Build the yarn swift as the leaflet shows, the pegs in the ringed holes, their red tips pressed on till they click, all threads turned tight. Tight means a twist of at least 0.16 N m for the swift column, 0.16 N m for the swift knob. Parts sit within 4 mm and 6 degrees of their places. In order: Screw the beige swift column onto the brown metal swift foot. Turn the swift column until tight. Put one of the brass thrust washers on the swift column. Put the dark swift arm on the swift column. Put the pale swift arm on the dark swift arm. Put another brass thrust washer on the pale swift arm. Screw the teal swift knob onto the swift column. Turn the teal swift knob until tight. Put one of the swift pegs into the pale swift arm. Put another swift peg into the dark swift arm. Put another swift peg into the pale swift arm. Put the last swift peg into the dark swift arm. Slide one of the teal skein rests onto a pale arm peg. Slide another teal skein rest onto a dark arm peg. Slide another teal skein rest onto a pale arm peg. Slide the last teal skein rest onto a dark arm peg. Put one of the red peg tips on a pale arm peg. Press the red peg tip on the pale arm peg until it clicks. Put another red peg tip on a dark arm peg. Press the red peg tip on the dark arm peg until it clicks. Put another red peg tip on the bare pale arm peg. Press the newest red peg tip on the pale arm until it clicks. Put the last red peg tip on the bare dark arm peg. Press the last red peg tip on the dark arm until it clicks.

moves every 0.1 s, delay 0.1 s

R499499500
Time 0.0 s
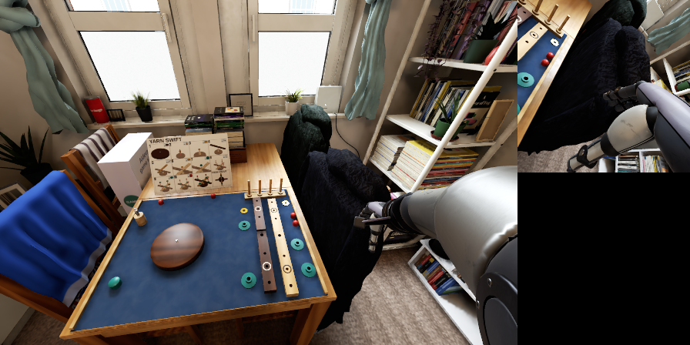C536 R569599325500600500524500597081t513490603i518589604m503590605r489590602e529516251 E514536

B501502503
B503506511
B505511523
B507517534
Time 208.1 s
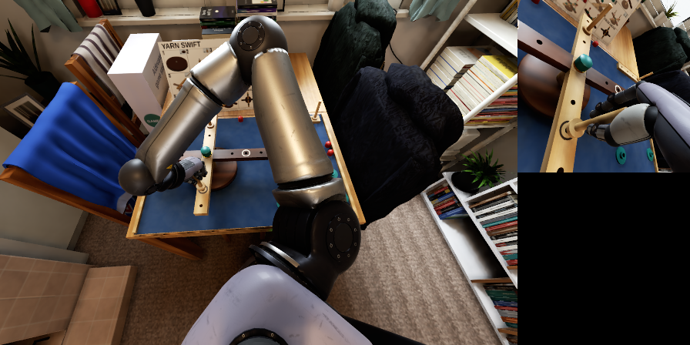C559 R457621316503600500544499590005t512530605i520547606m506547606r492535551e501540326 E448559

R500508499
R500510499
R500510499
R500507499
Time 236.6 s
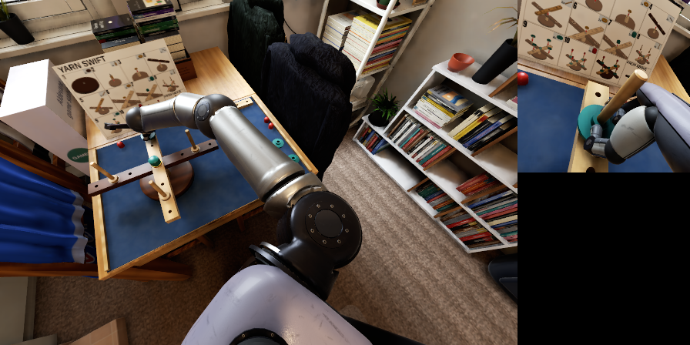C559 R396636373463593496491500600009t515523590i515552591m505537556r491535550e481569324 E448559

R500498499t500501500i500497499
R500497499i500499500
R501497499t500499500i500501500
R501495499t500497500i500502500
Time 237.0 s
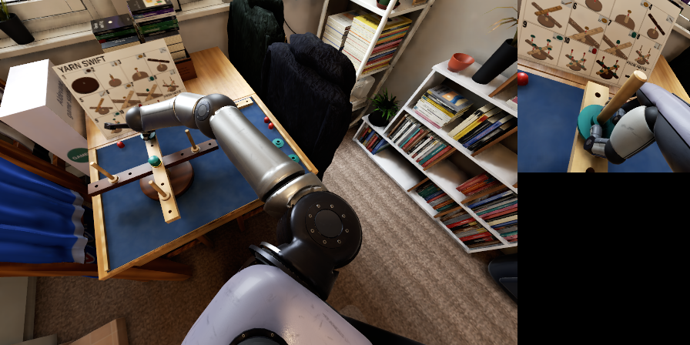C559 R396636373463593496491500600009t515523591i515554592m505537556r491535550e481569324 E448559

R501488498t500496500i500503499
R500477498t500495500i500504500
R499464498t499496500i499507500m500500503r500499502
R500454499m500500504r500499504
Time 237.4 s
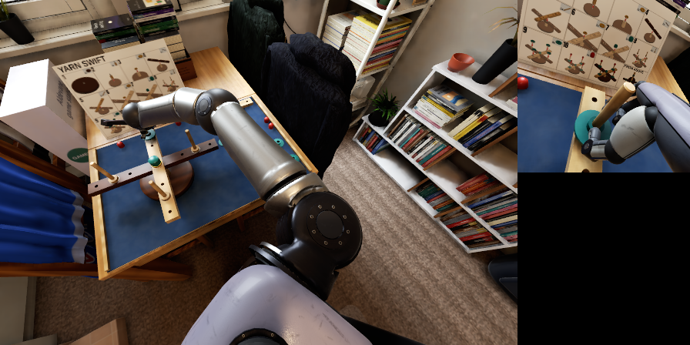C559 R396629373463593496491500600017t515518591i515558592m505537556r492535550e482565324 E448559

R500447499m500500505r500499504
R500445498i499501500r500500503
R500448498m500500502r500500502
R500454498
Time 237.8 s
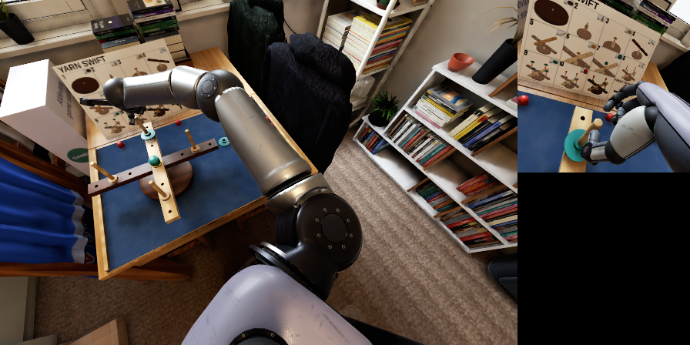C559 R396608373463593496491500600020t514517591i514561592m505537561r492534555e485556324 E448559

R501469499m500500501
hold
hold
hold
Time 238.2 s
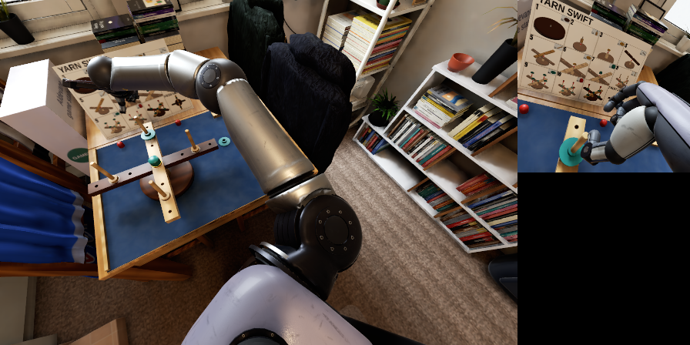C559 R396603373463593496491500600020t514517591i514561592m505537562r492534555e486553324 E448559

hold
R500498500501499500500
R500497504504497500500
R502495510508495500500
R503492516513492499500
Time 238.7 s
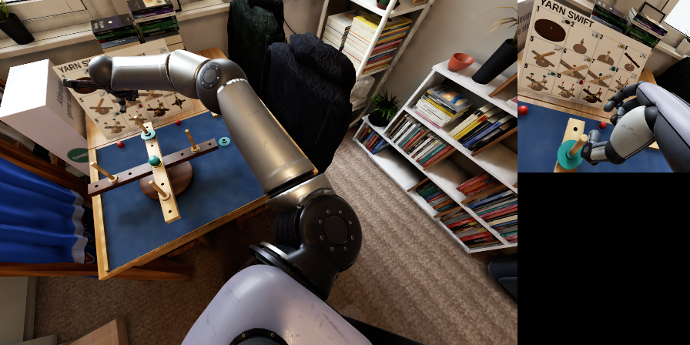C559 R397602375463593499487496599020t514517591i514561592m505537562r492534555e486553324 E448559

R504489521518488498500e510501506
R505486525522485497500e512501507
R507485527526481496500e516501509
R509484527530477494500
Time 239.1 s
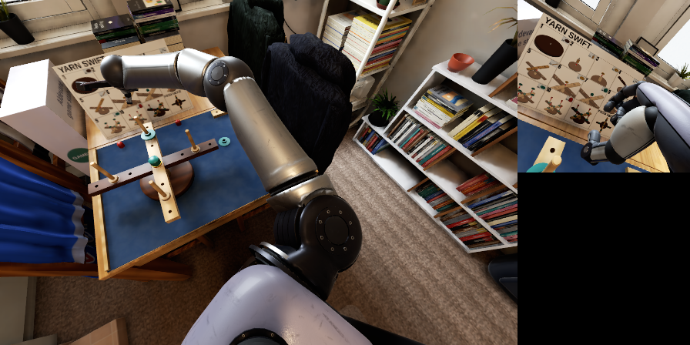C559 R398598384465592517470472591020t514517591i514561592m505537562r492534555e490553327 E448559

R511484525533473491500
R513486522535469488500
R517492517536465485500
R522501510536461481500
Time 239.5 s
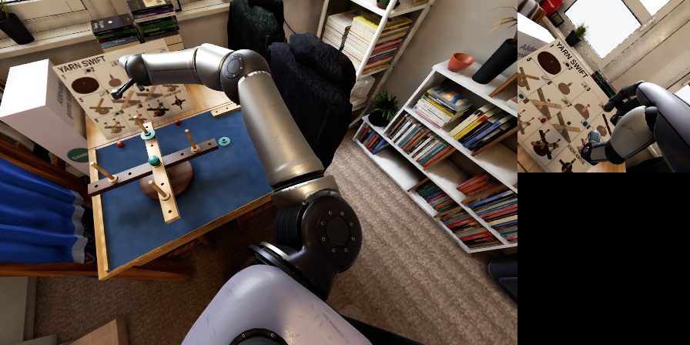C559 R403593394466584542435446554020t514517591i514561592m505537562r492534555e498552330 E448559

R530513502535458476500
R538526494532455472500
R548539487529453468500e535500507
R560552482525452464500e535502506
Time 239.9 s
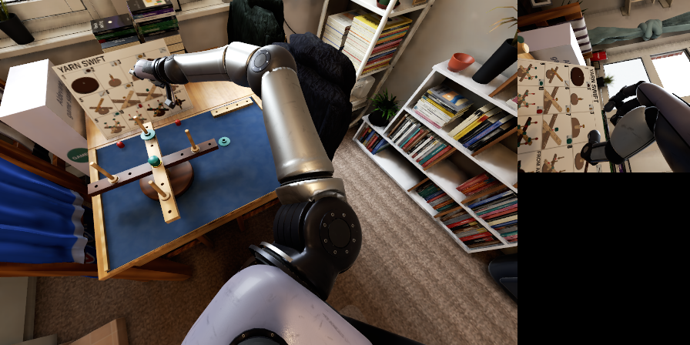C559 R418603393464574557407470480020t514517591i514561592m505537562r492534555e511552333 E448559

R574562478520452461500e536504505
R587567475515452459500e536505503
R599568472509453458500e534506502
R607565471504454458500e532507500
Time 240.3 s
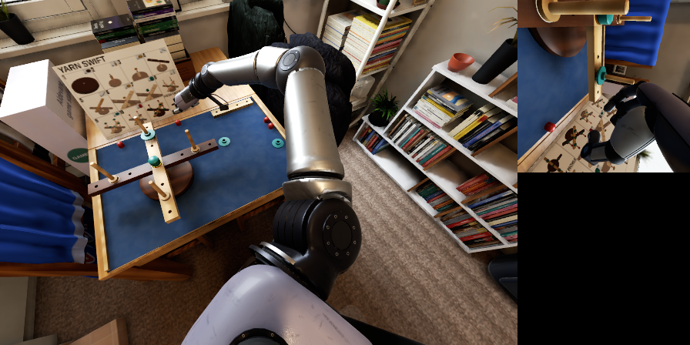C559 R450628384470581551434521428020t514517591i514561592m505537562r492534555e524554335 E448559

R613558471499456458500e531509499
R615549472495459459500e528510499
R613538473492463461500e526510498
R607527475490467463500e525511497
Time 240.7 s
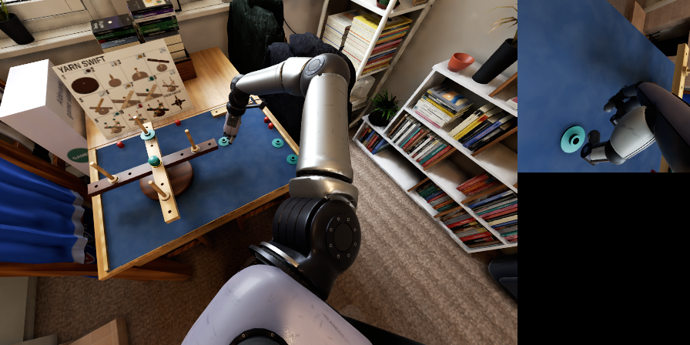C559 R487644375488592537486536408020t514517591i514561592m505537562r492534555e536557334 E448559

R598518477489470466500e521510497
R587510480488474469500e517508497
R575504483488479472500e515509497
R562500486489483475500e511509498
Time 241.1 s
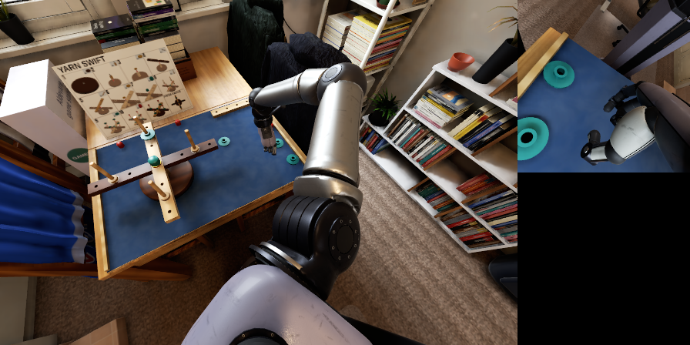C559 R521650367514596524530519407020t514517591i514561592m505537562r492534555e544561333 E448559

R549498489491487480500e509507498
R536497492493490485500e507505498
R524497494495493489500e505503498
R513498496
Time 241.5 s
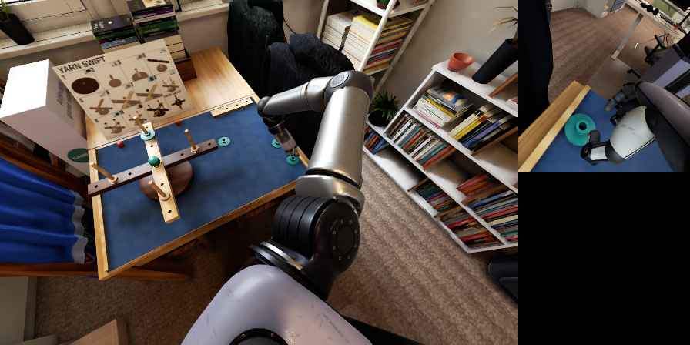C559 R536649364531593518546502411020t514517591i514561592m505537562r492534555e547563332 E448559

R505498498
hold
hold
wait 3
R499500500
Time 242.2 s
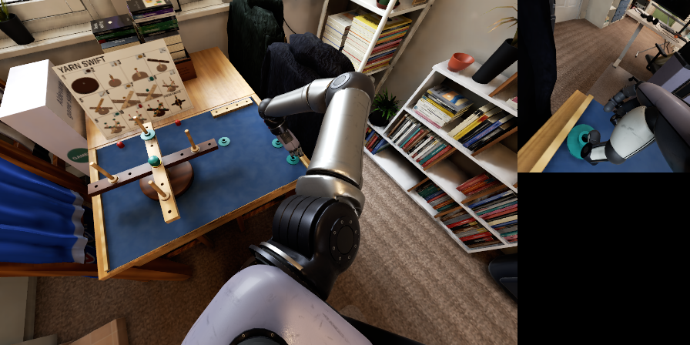C559 R538649363533593517547500412020t514517591i514561592m505537562r492534555e547563332 E448559

hold
hold
R499499499
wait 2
R500506499
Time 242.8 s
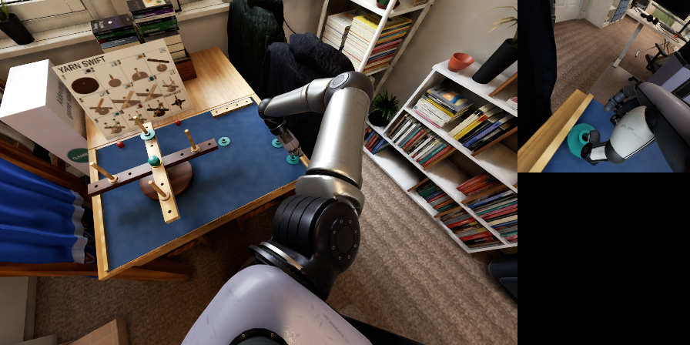C559 R538649363533593517547500412020t514517591i514561592m505537562r492534555e547563332 E448559

R500514499
R500519499500499499500
R499518499
R499512499
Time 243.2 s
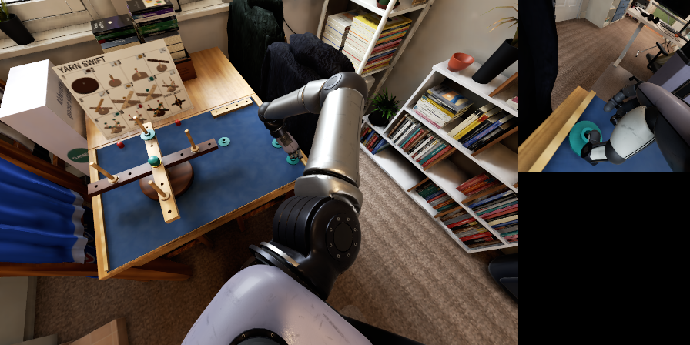C559 R538655363534593517547499412020t514517591i514561592m505537562r492534555e542565334 E448559

hold
hold
hold
R500509499
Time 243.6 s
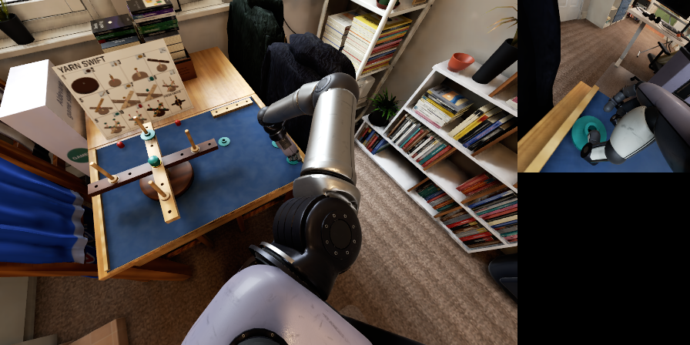C559 R538656363533593518547500412020t514517591i514561592m505537562r492534555e541565334 E448559

R501518499500501501500
R500521500
R500518500
R500511499
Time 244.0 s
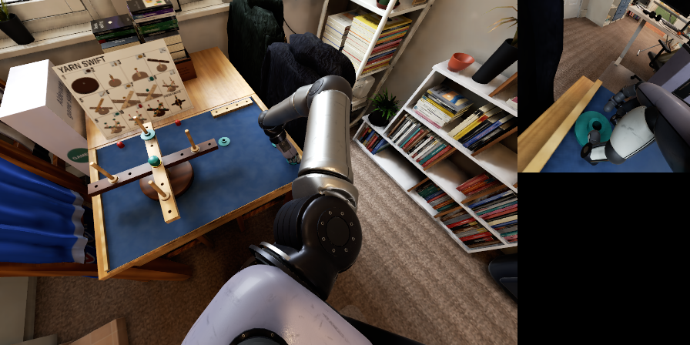C559 R538663363533593517547500411020t514517591i514561592m505537562r492534555e537568335 E448559

R500504499
hold
hold
Rt501505500i501495500
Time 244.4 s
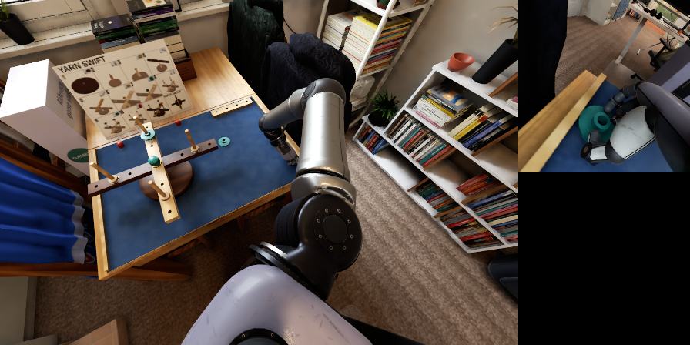C559 R538664364533593517547500412020t514517591i514561592m505537562r492534555e536569336 E448559

hold
Rt500505500i500495500
Ri500495500
Ri501495500
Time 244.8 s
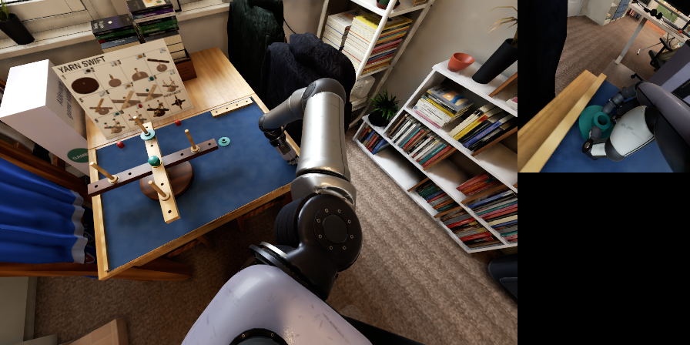C559 R538664363533593517547500412012t514522591i514556592m505537562r492534555e536569336 E448559

Rt500502500i501495500
Rt500499499i500499499
Rt500501498i500498498m500500498r500500498
Rm500500497
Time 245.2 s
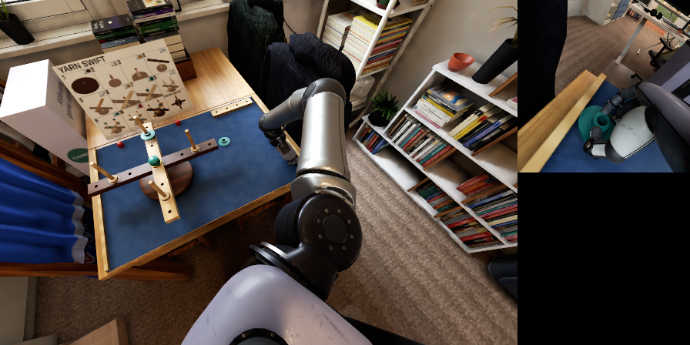C559 R538664363533593517547500412011t514521590i515553591m505537562r492534555e536569336 E448559

Rt501504499i501497499r500500497
Rm500500497
Rm500500497r500500498
Ri500496499r500500498
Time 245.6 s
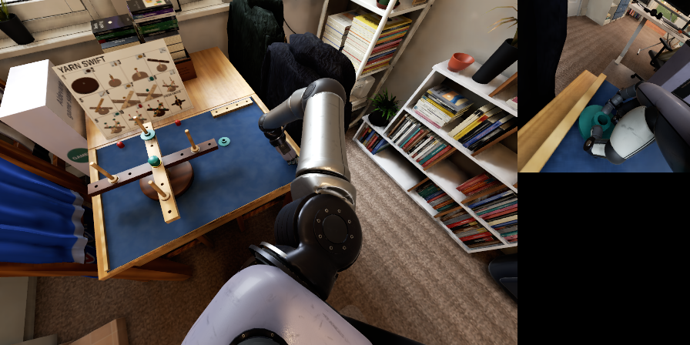C559 R538664363533593517547500412009t515523590i515553591m505537558r492534552e536569336 E448559

Rm500500498r500501498
R498499498
R495499497
R494499497
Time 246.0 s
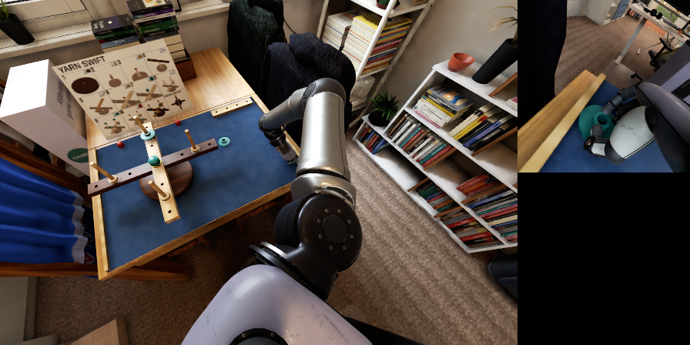C559 R537664363533593517547500412009t515524590i515553592m505537556r492535550e536569336 E448559

hold
hold
hold
R489490497500504500500
R476482495500510500500
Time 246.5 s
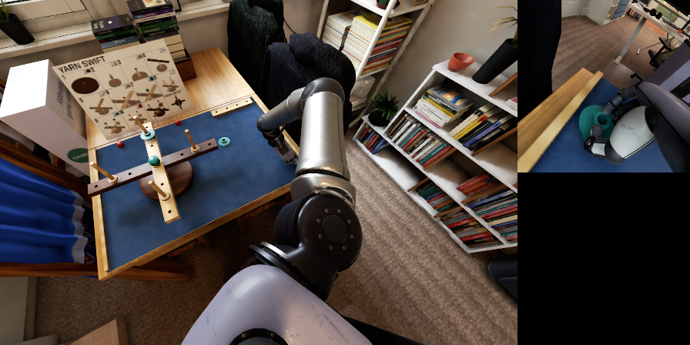C559 R536664363533593517546500411009t515524590i515553592m505537556r492535550e536569336 E448559

R458475491500517500500
R445472487500524500500
R436470485500528500500e479493502
R432469484500530500500e479495502
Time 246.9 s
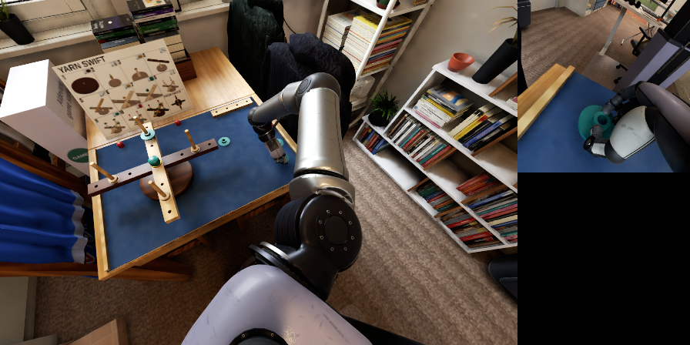C559 R521656359536593510525500403009t515524590i515553592m505537556r492535550e530565336 E448559

R430468484499530500500
R430468483499530500500
R430468483499530500500
R430468483500531500500
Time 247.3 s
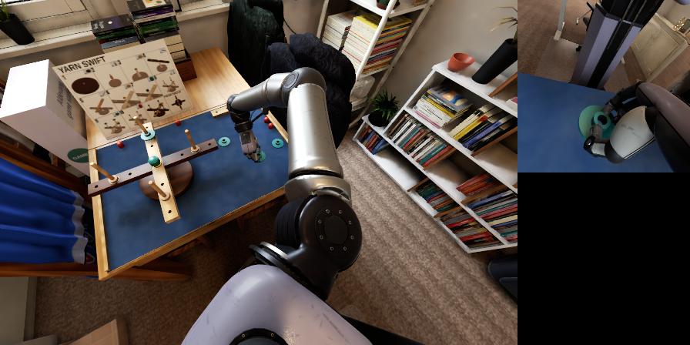C559 R492643352537593493483500401009t515524590i515553592m505537556r492535550e522563337 E448559

R430468484500531500500
R430468484500531500500
R430468484500531501500
R430468483500531501500
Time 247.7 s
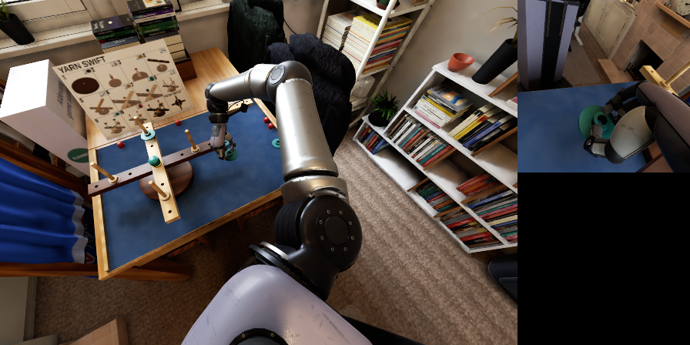C559 R470633347533593482451500413009t515524590i515553592m505537556r492535550e514559336 E448559

R431468483500531501500
R431469483500531500500
R431468483500531501500
R431468483500531501500
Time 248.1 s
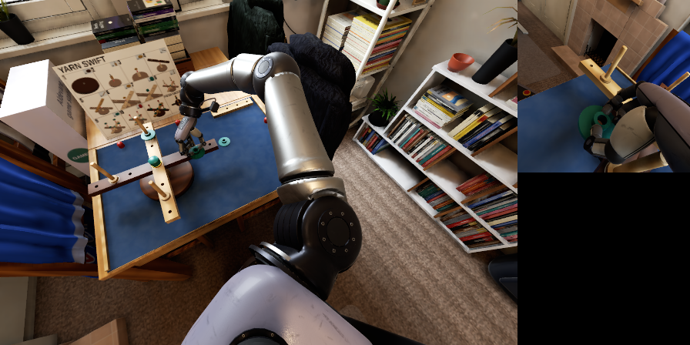C559 R441620340523593470419500441009t515524590i515553592m505537556r492535550e507554333 E448559

R431468483500531501500
R431469482500531500500
R431468482501531500500
R431468482501531501500
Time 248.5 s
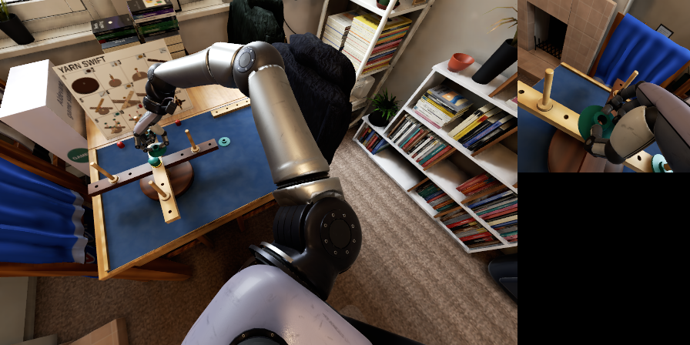C559 R419610335512592463404501471009t515524590i515553592m505537556r492535550e497547328 E448559

R431469483501532501500
R431474483501531501500t499501499
R434490483501530501500
R441510484501526501500
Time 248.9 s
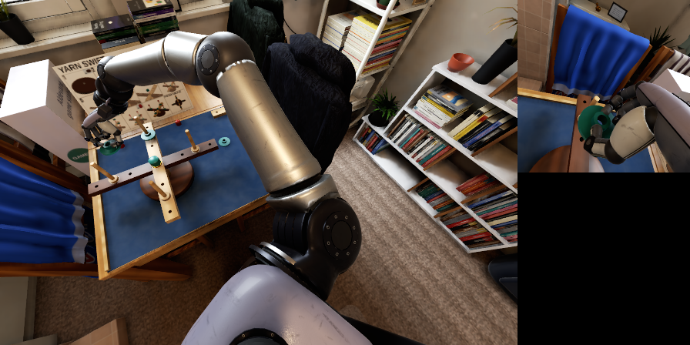C559 R391600328496593462401501513009t514524590i515553592m505537556r492535550e483542317 E448559

R460529489501518501500
R480537495501510501500
R494528500
R500513500
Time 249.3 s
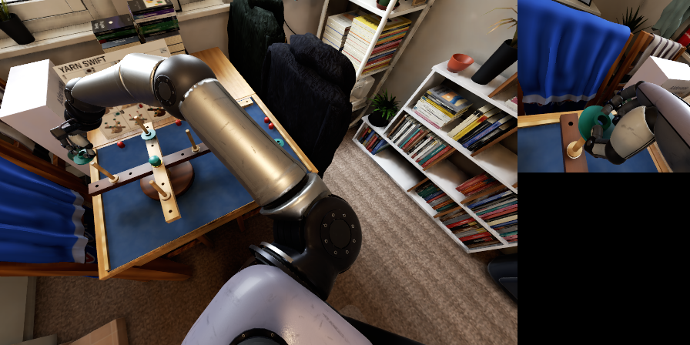C559 R381610325490593464404501529009t514524590i515553592m505537556r492535550e475548313 E448559

hold
R501500498
hold
hold
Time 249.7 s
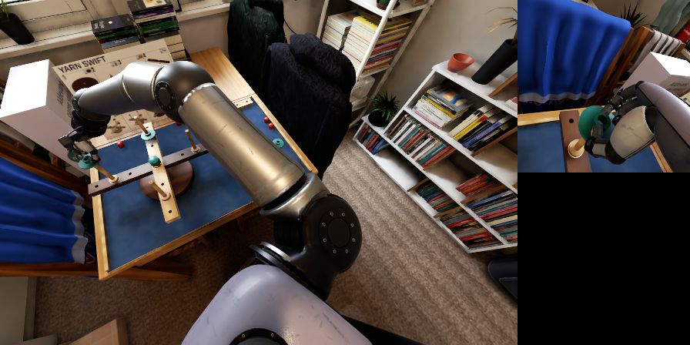C559 R381612325489593464404500530009t514524590i515553592m505537556r492535550e475548313 E448559

hold
hold
R501499499
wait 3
R501500498
R501502498
R501505498
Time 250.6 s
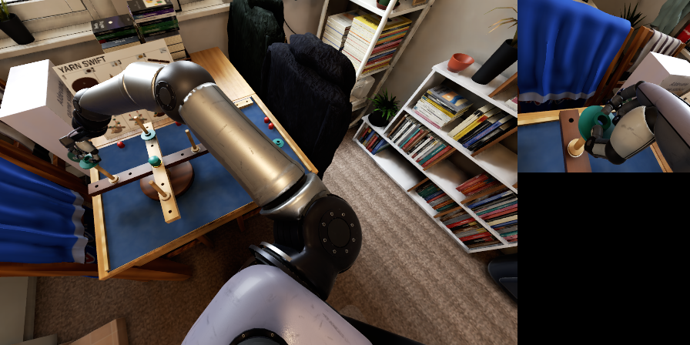C559 R381612325489593464404500530009t514524590i515553592m505537556r492535550e475548313 E448559

R500509498
R500515499
R500520499
R500527499
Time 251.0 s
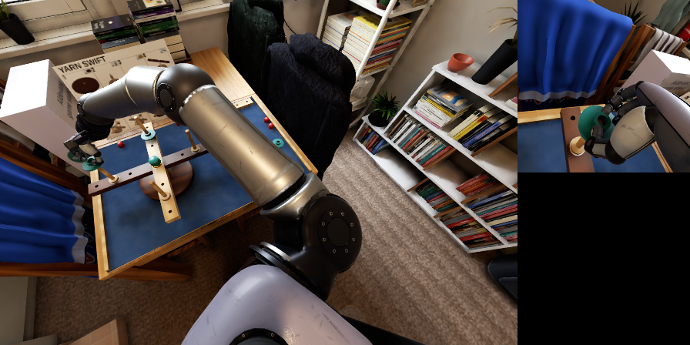C559 R381616325489593464404500530009t514524590i515553592m505537556r492535550e474551313 E448559

R500532499
R501536499
R501535499
R501530499
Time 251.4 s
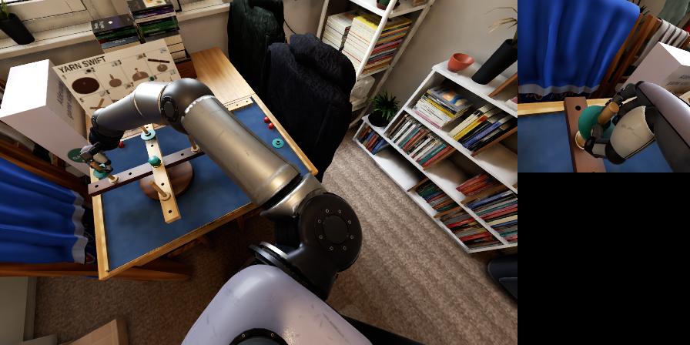C559 R381628325489593464404500529009t514524590i515553592m505537556r492535550e472559315 E448559

R500522499
R500513498
hold
hold
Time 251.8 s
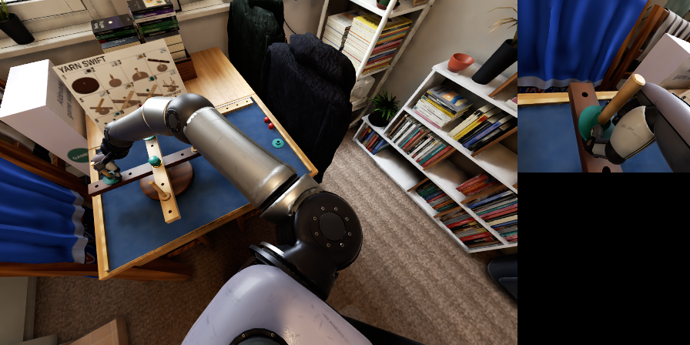C559 R381636325489593464404500530009t514524590i515553592m505537556r492535550e472563315 E448559

hold
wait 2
R501498499t500501500i500498499
R501497500t500499500i500499500
Rt500498500i500502500
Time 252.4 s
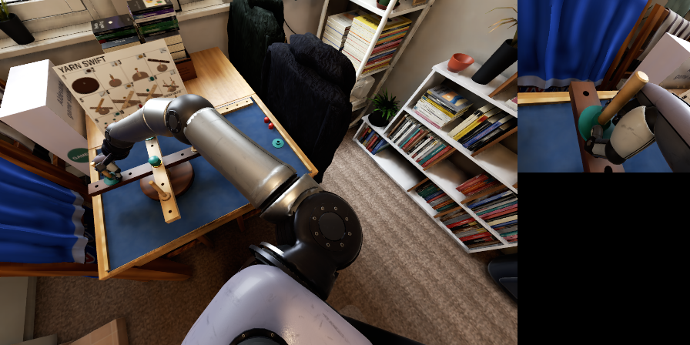C559 R381636325489593464404500530009t514523590i515553592m505537556r492535550e472563315 E448559

R500495500t500497500i500503500
R501485499t500496500i500504500
R502471499t499494500i499507499m500500502r500500501
R506455502500501500500t500497500i499506500m500500504r500499503
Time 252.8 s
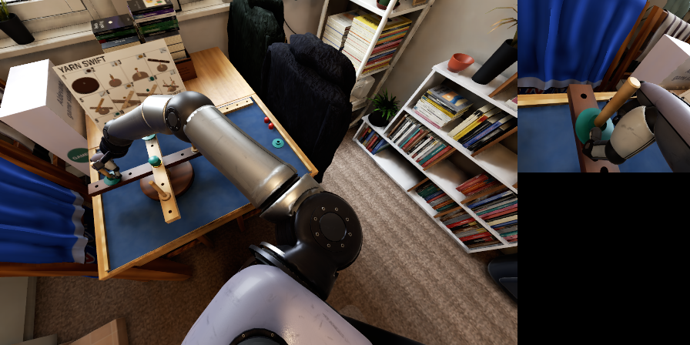C559 R381631325489593464404500530016t514519590i514558592m505537556r492535550e473559315 E448559

R512445507500502500500m500500505r500499504
R526449518500505500500m500500504r500499504
R540460530500507500500
R552476538499509500500
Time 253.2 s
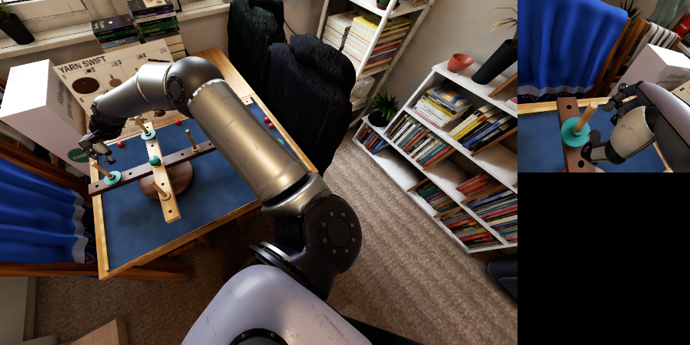C559 R389614332487593465406500535019t514517590i514562592m505536561r492533555e482544317 E448559

R557489542499510500500m500500501
R559497543500510499500
R558499543500510499500
R558499542500510499500
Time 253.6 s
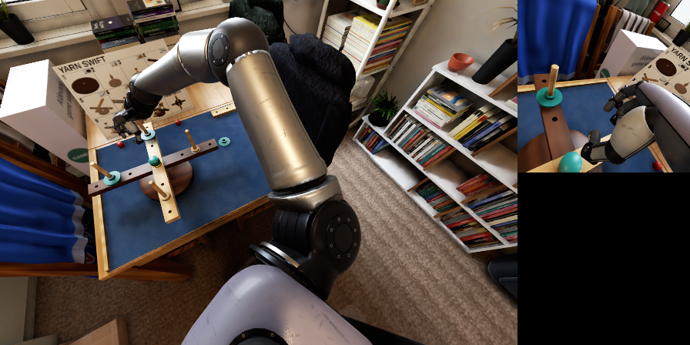C559 R412611350482593467412500548019t514517590i514562592m505536562r492533555e499538324 E448559

R558499542500510500500
R559499542500511500500
R559500543500511499500
R558500543500511499500
